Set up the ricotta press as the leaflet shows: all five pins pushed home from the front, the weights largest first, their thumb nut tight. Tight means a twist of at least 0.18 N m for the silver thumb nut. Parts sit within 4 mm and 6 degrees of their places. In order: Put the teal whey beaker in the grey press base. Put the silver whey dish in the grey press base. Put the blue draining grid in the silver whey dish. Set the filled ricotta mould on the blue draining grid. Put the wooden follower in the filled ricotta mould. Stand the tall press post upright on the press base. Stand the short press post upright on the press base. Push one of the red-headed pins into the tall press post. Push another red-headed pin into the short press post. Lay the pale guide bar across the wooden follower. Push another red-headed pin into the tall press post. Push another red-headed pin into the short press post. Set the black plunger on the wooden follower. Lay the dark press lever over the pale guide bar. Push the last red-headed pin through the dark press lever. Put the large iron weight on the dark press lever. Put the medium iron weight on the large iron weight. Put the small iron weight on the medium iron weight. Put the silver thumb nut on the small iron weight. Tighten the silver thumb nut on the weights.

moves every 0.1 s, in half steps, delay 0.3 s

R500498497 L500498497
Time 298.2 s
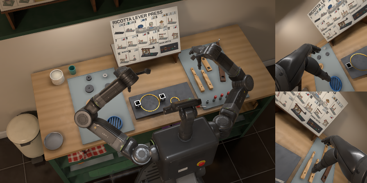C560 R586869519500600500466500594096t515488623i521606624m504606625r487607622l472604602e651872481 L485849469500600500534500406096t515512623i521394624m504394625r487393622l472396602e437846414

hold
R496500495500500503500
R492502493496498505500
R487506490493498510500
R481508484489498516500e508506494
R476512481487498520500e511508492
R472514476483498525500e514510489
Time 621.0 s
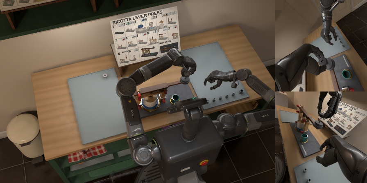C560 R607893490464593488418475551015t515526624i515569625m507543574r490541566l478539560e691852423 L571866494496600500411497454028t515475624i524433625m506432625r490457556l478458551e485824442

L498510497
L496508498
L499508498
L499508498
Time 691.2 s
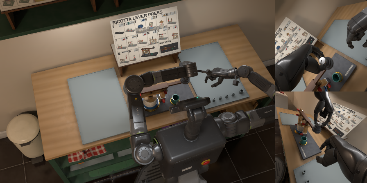C560 R607886490464593488418475551015t515526624i515569625m507543574r490541566l478539560e690839423 L571871494496600499480498402022t516471624i524434626m506434625r490460564l479461558e492822444

L497498500496598498500r500500497l500500498e511550512
L497498500496598498500
L497498500496600498500m500507497r500499497l500499498e558520514
L499500498496600498500e581498515
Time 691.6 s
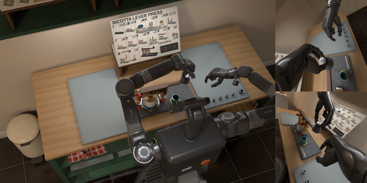C560 R607886490464593488418475551015t515526624i515569625m507543574r490541566l478539560e690839423 L571871494495600499419496441021t516472624i524435626m505436625r491460561l479461555e484832444

L498498497497590500500e588476507
L499498496499574498500t500479493r499499499l500499499
L498498497499542498500e558488501
hold
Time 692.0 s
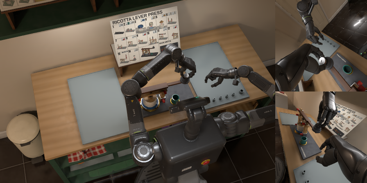C560 R607886490464593488418475551015t515526624i515569625m507543574r490541566l478539560e690839423 L571871494496600499400496505021t516472624i524435626m505436625r491460558l479460553e494837447

Lr500498499l500499499
hold
L499498498
hold
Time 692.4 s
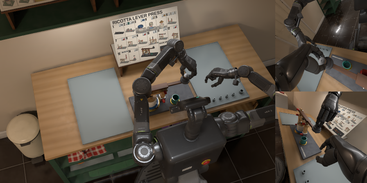C560 R607886490464593488418475551015t515526624i515569625m507543574r490541566l478539560e690839423 L571871494496600498408497539021t514471624i524435626m505435625r490459557l478459552e505834448

Lt502481494
L498498497503500500500t501491498i499506499m500504499
Lt499500500i500499500m500499500
L496498498503500500500t500501500
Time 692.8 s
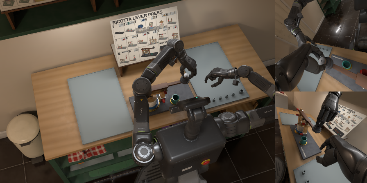C560 R607886490464593488418475551015t515526624i515569625m507543574r490541566l478539560e690839423 L571871494496600498408497538021t514471624i524435626m505435625r490457556l478458551e505834447

L497498500t500501500i500498500m500498500
L497498500501484502500t500502500i500498500m500498500
L499498498503464500500t500503500i500497500m500497500
L496498498503434500500t500506500i500494500m500494500r500501502l500501501
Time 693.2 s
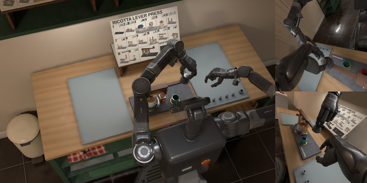C560 R607886490464593488418475551015t515526624i515569625m507543574r490541566l478539560e690839423 L571871494496600500408496538024t514473625i524434626m505434625r490457556l478458551e504834447

L498498497504408499500i500496500r500502506l501502505e418460484
L498496497504396499500t501503500m501498501r500501504l500502504
L501496494504398499500r500501503l500501506e457412465
L502496496504404499500m501500500r500500502l500501504
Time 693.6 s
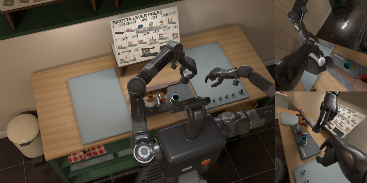C560 R607886490464593488418475551015t515526624i515569625m507543574r490541566l478539560e690839423 L571871495495600500401495515032t514477625i524429626m505430625r490458556l478458551e496833447

L500498497504410499500l501501503e513412468
L499500498504414499500r500500502l501500501e523446481
L499498498503410500500r500500502l501500501e531476495
L499496498503404500500r500500502l500500501e540504510
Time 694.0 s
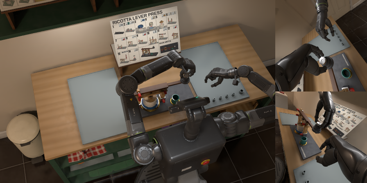C560 R607886490464593488418475551015t515526624i515569625m507543574r490541566l478539560e690839423 L571871494495600499415495448037t515479625i524427626m506427626r490459562l478461558e486817440

L499496498504394499500r500500502e554526522
L500498500506390501500e569544529
L500498500506392501500e581552529
L499498498504408502500
